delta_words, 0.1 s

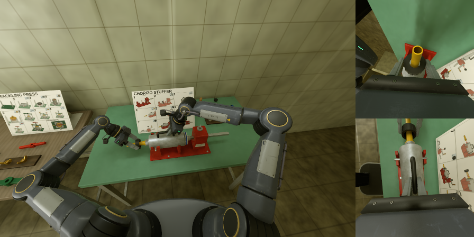R -51 555 426, -43 90 6, -14 -13 98, 13. L -239 632 400, 67 74 -9, -13 24 96, 55. Base. Head -2 46. Camera 731, 0 72 69, 100 0 0

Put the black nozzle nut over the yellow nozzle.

R down 2 tipaway 0 close 12 L right 9 away 1 tipaway 0 close 10 B500500500
